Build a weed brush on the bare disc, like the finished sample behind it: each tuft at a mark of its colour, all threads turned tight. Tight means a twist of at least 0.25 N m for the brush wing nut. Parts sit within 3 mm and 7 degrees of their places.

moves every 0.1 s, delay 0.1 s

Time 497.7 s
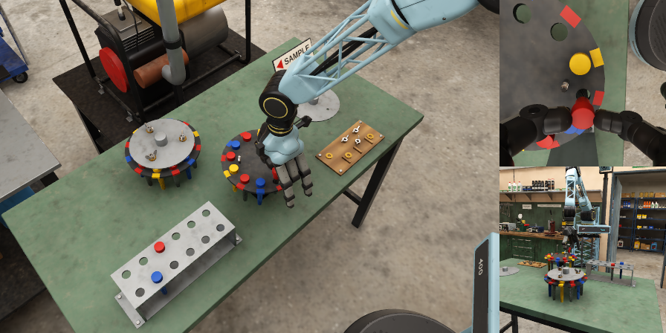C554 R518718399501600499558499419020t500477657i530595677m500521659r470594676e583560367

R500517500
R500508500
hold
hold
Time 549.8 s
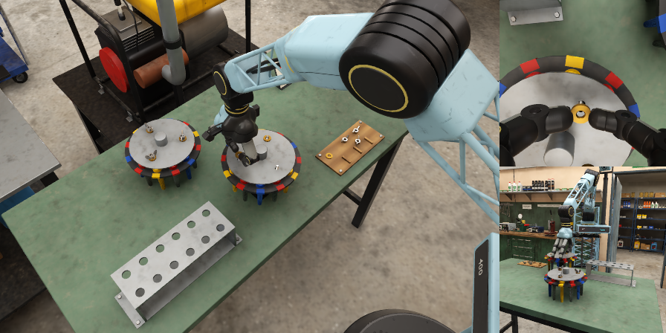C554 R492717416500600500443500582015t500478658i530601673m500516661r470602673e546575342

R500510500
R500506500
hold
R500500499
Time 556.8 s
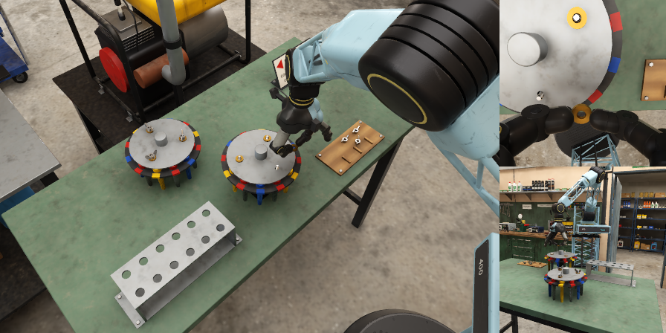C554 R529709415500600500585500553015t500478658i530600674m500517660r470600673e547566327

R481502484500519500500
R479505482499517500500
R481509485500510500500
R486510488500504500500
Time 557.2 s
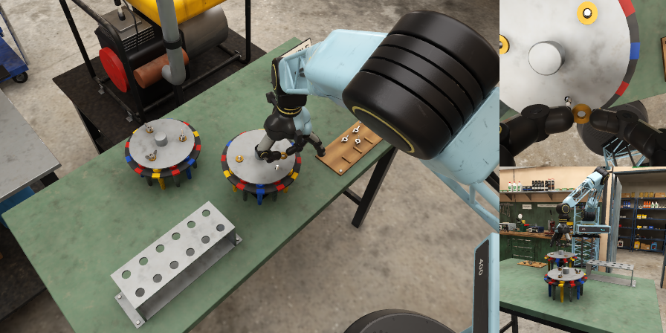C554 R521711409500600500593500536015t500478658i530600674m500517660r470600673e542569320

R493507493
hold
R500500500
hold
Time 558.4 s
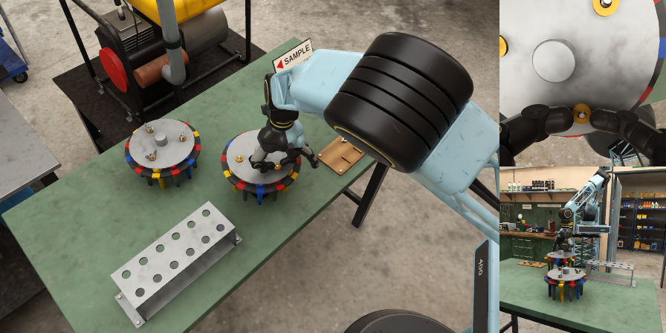C554 R519719407500600500594500535015t500479658i530600674m500517660r470600673e539575321

hold
hold
R500499500t500502499m500496498
R500498500t500501500m500498499
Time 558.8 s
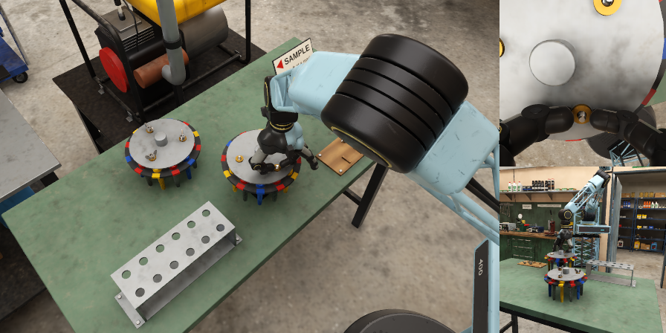C554 R519720407500600500594500535015t500479658i530600674m500517660r470600673e539575322

R500497500t500499500m500501500
R500495500
R500488500t500498500m500502500
R500480499t500497500i500508496m500504500r500508496
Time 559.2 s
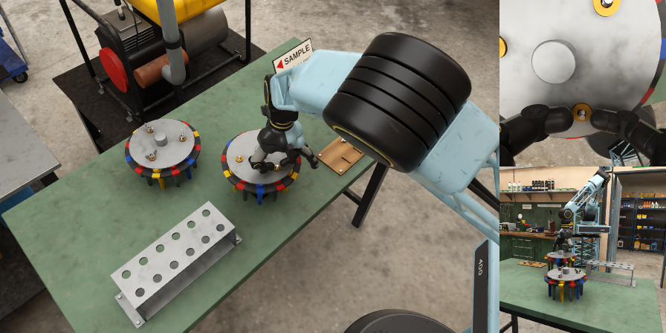C554 R519717407500600500593500535017t500478658i530600674m500518660r470600673e540573321

R500471499t500495500i500515491m500506500r500515491
R501468500t500496500i500518488r500516490
R500473501i500515489m500504500r500515489
R500483500i500511491r500511491
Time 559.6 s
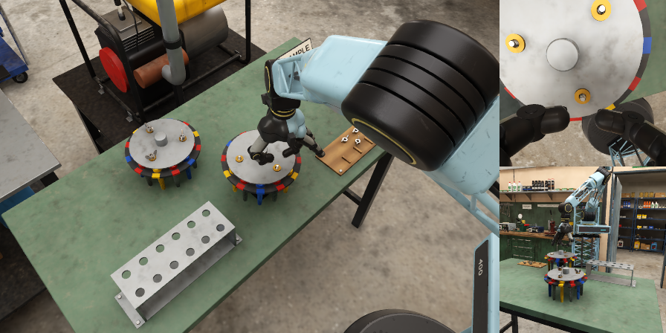C554 R519706407500600500594500535027t500474658i530617663m500524660r470616664e544567317

R500492500i500507494
Rr500504496
Ri500503498r500502498
hold
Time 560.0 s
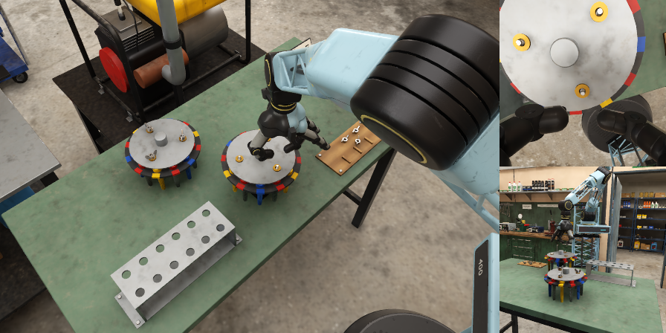C554 R519704407500600500594500535028t500473658i530624657m500525660r470623658e544566317

hold
Rt500498503m500502503
Rt500485513m500516513r500501500
Rt500462521m500540520
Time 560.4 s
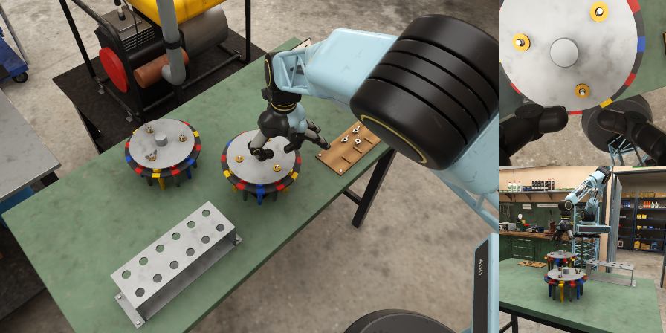C554 R519704407500600500594500535043t500466665i530625657m500533668r470625656e544566317

Rt500446517m500551516
Rt500451508m500545506
Rt500470500m500527499
Rt500482496m500516497
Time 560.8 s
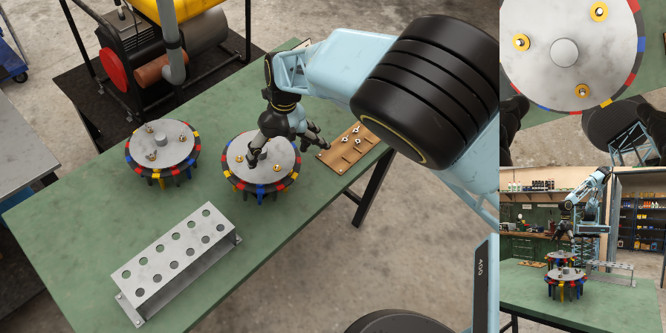C554 R519704407500600500594500535143t500416679i530625657m500582680r470625657e544566317

hold
hold
R508500506500503500500t500501499m500496500
R516500512500507500500t500506500m500492500
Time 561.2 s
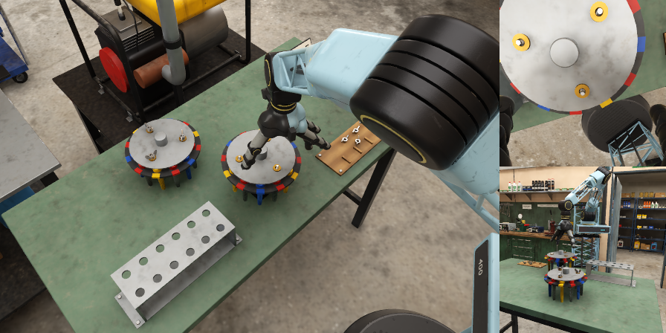C554 R521704408500600500594500533152t500410676i530625657m500587678r470625657e544566317

R524500517500509500500t500509500m500489500
R525499518500509500500t500510499m500489499e500502511
R526499518500510500500t500510499m500489499
R525500518500510500500t500508500m500489500
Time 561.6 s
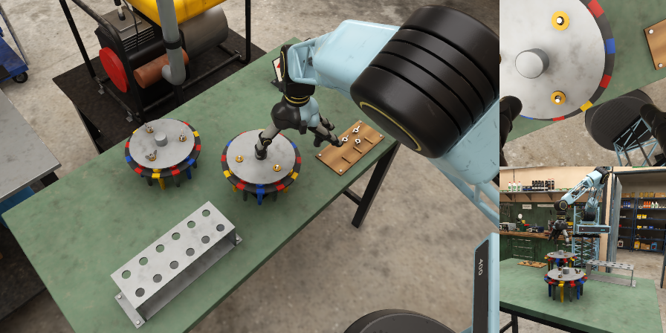C554 R531704415500600500598500520128t500422676i530625657m500573678r470625657e545567322

R526501518500510500500t500507500m500489500
R526500519500510500500t500507500m500489500
R526501518500509500500t500507499m500489500
R525503518500509500500t500508499m500489500
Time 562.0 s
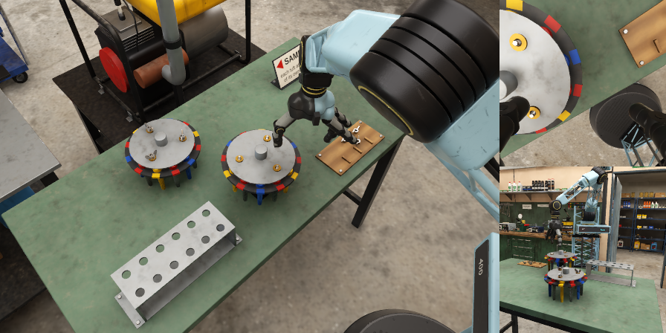C554 R542704423499600500600501507107t500429676i530625657m500560678r470625657e546567328

R525507517500508499500t500508499m500488500
R524509517500508499500t500509500m500488500
R523512516500507500500t500509500m500488500
R523515516500506500500t500510500m500488500
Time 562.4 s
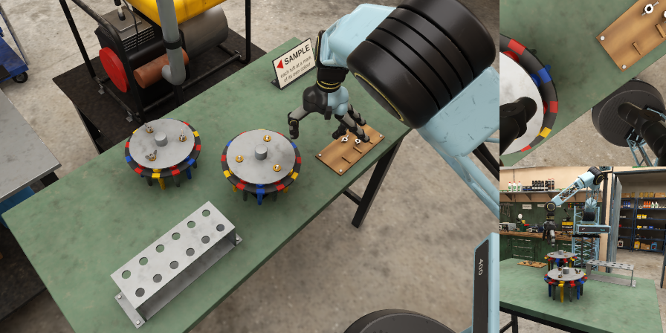C554 R550707429500600500600500497087t500437676i530625657m500548678r470625657e547570335

R522517516500505500500t500510500m500488500
R521518515501505500500t500510500m500488500e498513519
R521518514501505500500t500509500m500488500
R521518514500505500500t500510500m500488500
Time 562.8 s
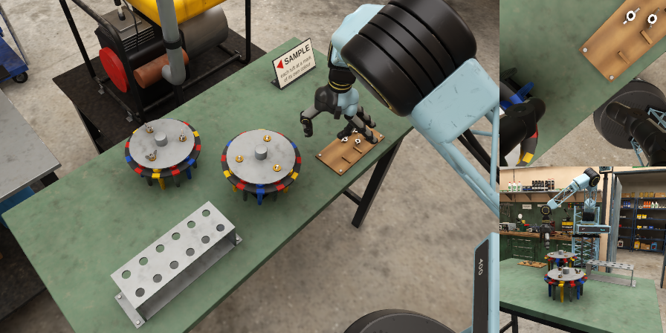C554 R559715435500600500599500490063t500448676i530625657m500534678r470625657e547575344

R520518515500505500500t500511500m500488500
R521519515500505500500t500512500m500488500
R520519514501505500500t500512500m500494500
R520518514501505500500t500512500m500495500
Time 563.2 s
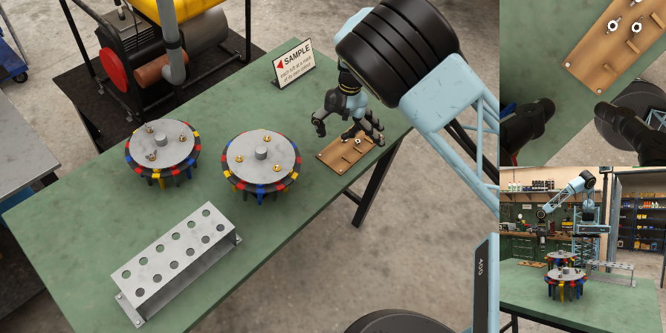C554 R569723441500600500598500482036t500461676i530625657m500521678r470625657e548580353

R521518515501505500500t500512500m500497500
R521518515500505500500t500512500m500497500
R521519514500505500500t500512500
R520518514500505500500t500502500m500498500
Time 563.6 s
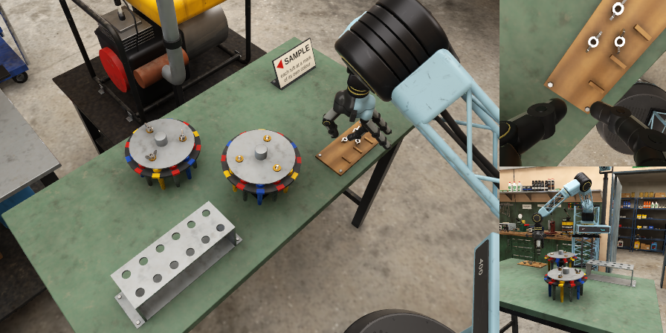C554 R577731447500600499597500475020t500474676i530625657m500518678r470625657e550586362

R521518514501505500500t500502499i500498502m500494498r500498502
R520518515501505500500t500501500i500499500m500499500r500500499e505517520
R521519514500505500500t500505500m500501500e505518520
R520518514500505500500t500504500i500501499r500501499e506517520
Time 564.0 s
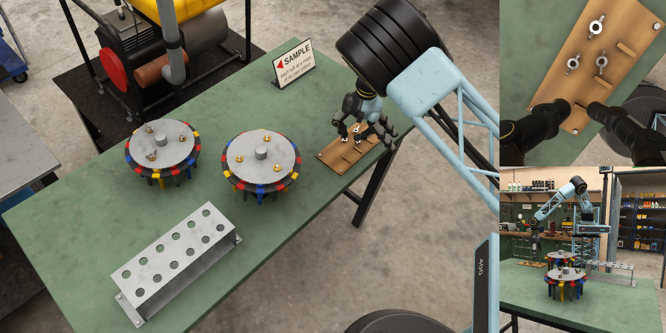C554 R584738452500600500595500469017t500475676i530621660m500516677r470622659e552593371

R517515512501504500500t500504500e507513518
R514512510501503500500t500501499i500504496m500497499r500503497e506510514
R508507505t500503499i500499500m500493498r500499501e504506508
Rt500502500i500503497m500501500r500503497e501503503
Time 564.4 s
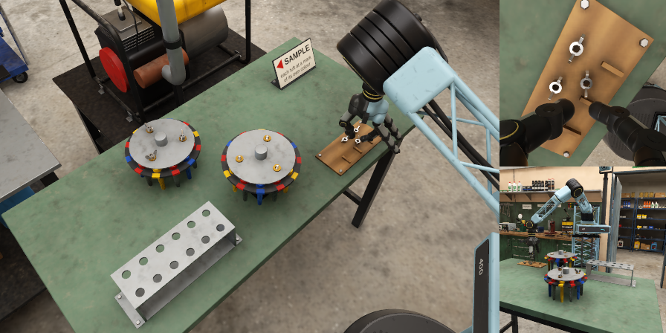C554 R590743456500600500594500465013t500479675i530620661m500515677r470621660e555598377

Rt500502500i500504497m500499500r500503497
R499499499500500500500t500499501i500507494m500504502r500504496
Rt500500501r500505496
R500504500
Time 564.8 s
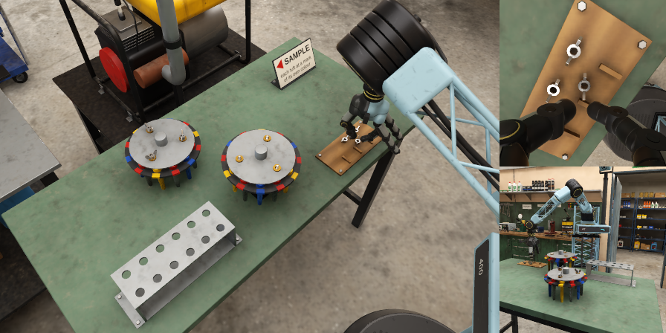C554 R590743456500600500594500465013t500480676i530624658m500516678r470621660e554598376

R501512500500499500500m500501500
R501517500r500501499
R500517500
R499512500t500504500m500496500
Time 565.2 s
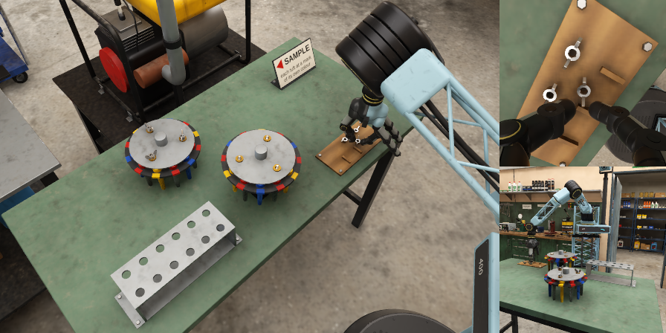C554 R590748456500600500594500466014t500480676i530624657m500517678r470625657e555601379

R500506500t500506500m500495500
R501502500m500495500
Rt500506500m500494500
Rt500506500m500495500
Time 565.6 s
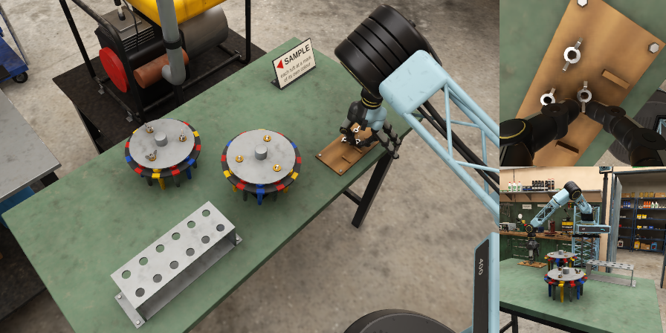C554 R590750456500600500594500466003t500485676i530624657m500512678r470625657e555602379

Rt500505500m500495500
Rt500502499m500495498r500499501
Rt500505497i500497503m500490495r500495504
R500499500t500509495i500493506m500484492r500493506
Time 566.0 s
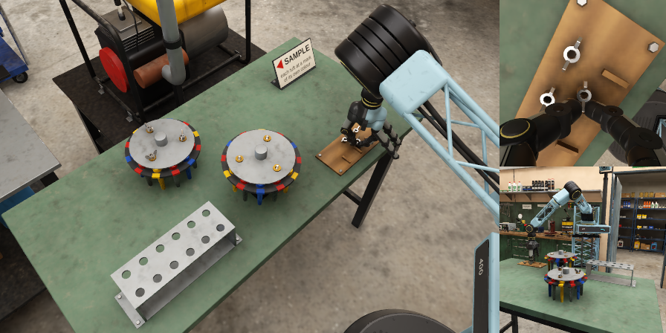C554 R590750456500600500594500466000t500487676i530624657m500510679r470624658e555602379

R500497500i500491507r500493506
R500488500t500510496i500492506m500485493r500492506
R499475499500499500500i500492506r500492506
R495466496500495500500i500492505r500492506
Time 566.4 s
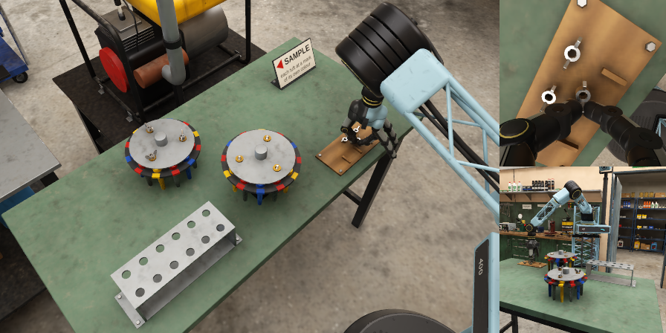C554 R590745456500600500594500466000t500488676i530614665m500510678r470614666e555599378

R487465490500488500500i500492505r500492505e497474478
R480471486500483500500i500492505r500492505e495476476
R478478484500481500500i500492505r500493504
R478484484500480500500i500492505r500493504
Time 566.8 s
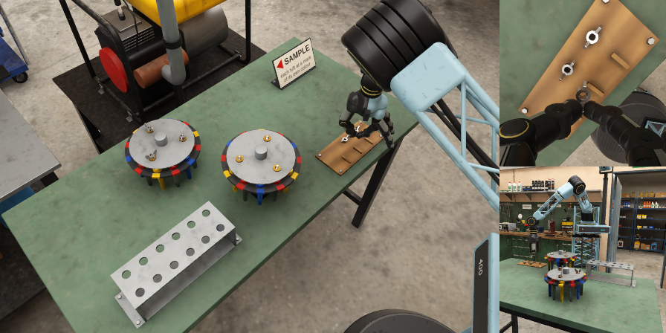C554 R583733451500600501599500489000t500488676i530603672m500510678r470604672e554588369

R479487483499480500500
R478486484499480500500i500496502r500495503
R478485483500480500500
R478486483500480500500
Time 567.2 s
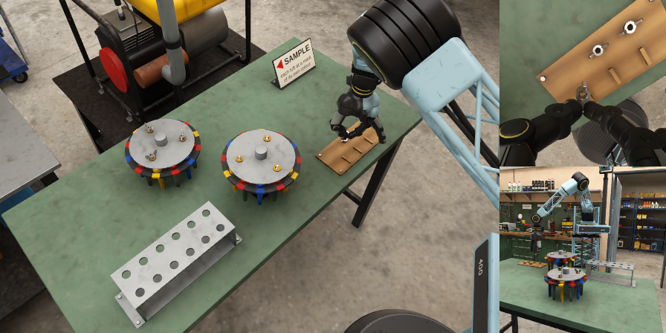C554 R575728445500600500599500514000t500488676i530598675m500510678r470599675e554581362

R478486483500480500500i500498501r500499500
R478486484499480500500
R478486484499480500500e499486481
R478486483500480500500r500498501
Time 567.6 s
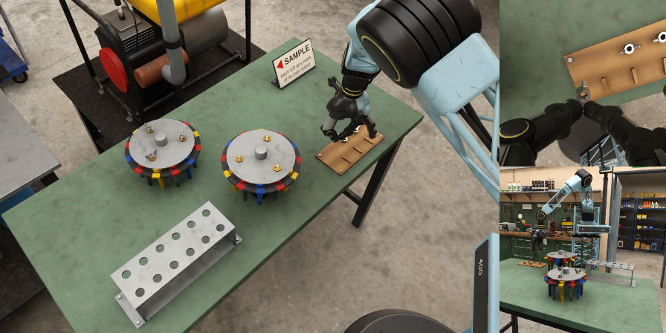C554 R565721438500600500589500545000t500488676i530597676m500510678r470598675e554574354

R478486483500480500500
R478486484500481500500
R478485485500481500500
R478486484500480500500
